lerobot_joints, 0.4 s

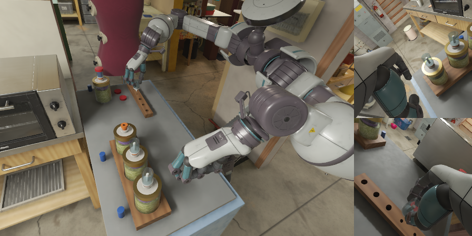R joints 126 59 -95 119 -109 57 -143, 697 -166 125, 0 0 -100, 87 50 0, 24, tips 22 35 153, 34 80 155, 9 80 154. L joints 153 92 -104 114 81 -73 25, 618 537 253, 0 0 -100, -100 -3 0, 23, tips 24 -28 133, 25 -88 135, 9 -54 92. Torso joints 395. Camera 783 772 673, -27 -71 -64, -96 27 11
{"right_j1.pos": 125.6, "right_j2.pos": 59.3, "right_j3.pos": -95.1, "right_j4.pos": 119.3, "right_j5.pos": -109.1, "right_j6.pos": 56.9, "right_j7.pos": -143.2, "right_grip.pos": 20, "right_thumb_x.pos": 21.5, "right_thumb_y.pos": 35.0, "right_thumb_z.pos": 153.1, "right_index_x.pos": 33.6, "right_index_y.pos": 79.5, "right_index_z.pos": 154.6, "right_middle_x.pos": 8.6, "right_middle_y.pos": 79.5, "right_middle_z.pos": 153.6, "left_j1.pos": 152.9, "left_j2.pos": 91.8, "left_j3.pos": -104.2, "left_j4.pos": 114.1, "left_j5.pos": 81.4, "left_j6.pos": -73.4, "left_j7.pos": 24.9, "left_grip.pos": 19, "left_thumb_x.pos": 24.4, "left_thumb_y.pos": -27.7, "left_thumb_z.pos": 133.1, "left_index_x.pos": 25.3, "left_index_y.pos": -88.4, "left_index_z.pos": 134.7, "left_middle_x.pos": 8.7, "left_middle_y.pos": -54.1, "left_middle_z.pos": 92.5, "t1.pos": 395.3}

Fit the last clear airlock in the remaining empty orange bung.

{"right_j1.pos": 128.4, "right_j2.pos": 48.8, "right_j3.pos": -93.7, "right_j4.pos": 115.8, "right_j5.pos": -108.6, "right_j6.pos": 60.8, "right_j7.pos": -136.9, "right_grip.pos": 8, "right_thumb_x.pos": 23.5, "right_thumb_y.pos": 55.4, "right_thumb_z.pos": 147.3, "right_index_x.pos": 31.7, "right_index_y.pos": 68.6, "right_index_z.pos": 151.0, "right_middle_x.pos": 8.1, "right_middle_y.pos": 71.7, "right_middle_z.pos": 150.4, "left_j1.pos": 153.0, "left_j2.pos": 91.8, "left_j3.pos": -104.1, "left_j4.pos": 114.1, "left_j5.pos": 81.4, "left_j6.pos": -73.5, "left_j7.pos": 24.9, "left_grip.pos": 20, "left_thumb_x.pos": 24.5, "left_thumb_y.pos": -27.7, "left_thumb_z.pos": 133.1, "left_index_x.pos": 25.3, "left_index_y.pos": -88.4, "left_index_z.pos": 134.7, "left_middle_x.pos": 8.7, "left_middle_y.pos": -54.2, "left_middle_z.pos": 92.6, "t1.pos": 394.3}
